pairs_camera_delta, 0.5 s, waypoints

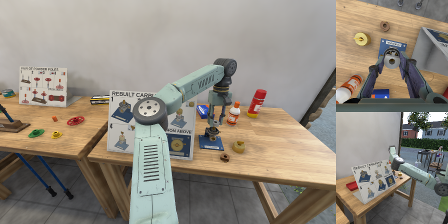R 228 44 628, 1 91 42, -100 4 -6, 37. Base. Head 4 32. Camera 514, 0 -85 -53

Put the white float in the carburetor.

position x=+0 y=+1 z=+3 rotation rx=+0.0 ry=-0.3 rz=+0.1 grip=-37 | head pan=-0.5 tilt=+0.0
